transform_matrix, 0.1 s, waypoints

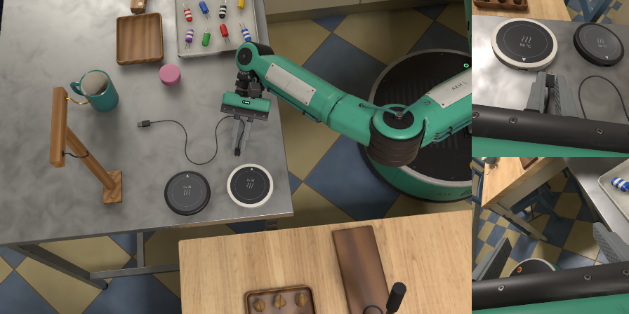R 596 -18 972, -19 85 -50, 93 0 -36, 110. L 710 444 897, 15 83 -53, 99 -13 8, 13. Camera 606 928 2011, 9 -38 -92, -99 -8 -6
right matrix: 0.304 0.934 -0.186 0.596 0.532 -0.004 0.847 -0.018 0.791 -0.356 -0.498 0.972; gripper: 0.110
left matrix: 0.002 0.988 0.154 0.710 0.536 -0.131 0.834 0.444 0.844 0.081 -0.530 0.897; gripper: 0.013

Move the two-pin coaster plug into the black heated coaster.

right matrix: 0.303 0.935 -0.186 0.596 0.531 -0.003 0.848 -0.018 0.791 -0.356 -0.497 0.972
left matrix: -0.030 0.994 0.106 0.770 0.534 -0.074 0.842 0.454 0.845 0.082 -0.529 0.897; gripper: 0.007
